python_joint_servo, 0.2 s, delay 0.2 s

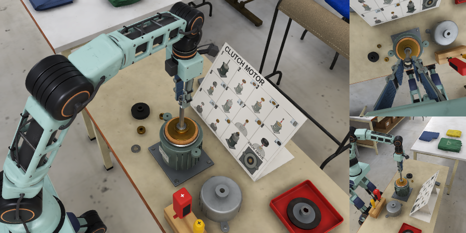R joints 20 25 37 83 -14 77 17, 537 56 331, 0 1 -100, 0 -100 -1, 25. Torso joints 307. Base. Camera 140 -520 1130, 33 52 -79, 84 -54 0
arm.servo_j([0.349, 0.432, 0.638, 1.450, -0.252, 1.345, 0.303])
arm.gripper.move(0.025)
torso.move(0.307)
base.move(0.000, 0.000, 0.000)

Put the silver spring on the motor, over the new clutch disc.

arm.servo_j([0.345, 0.454, 0.621, 1.528, -0.266, 1.246, 0.314])
arm.gripper.move(0.014)
